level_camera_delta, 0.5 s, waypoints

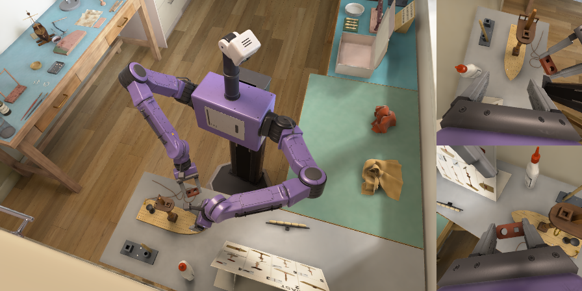R -193 1130 475, 19 81 -55, -95 1 -32, 54. L -160 1080 346, -48 87 15, 30 0 95, 82. Base. Camera 1380, -6 85 53, 100 7 0

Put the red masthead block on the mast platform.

R397421491501571500484 L500500500 B500500500
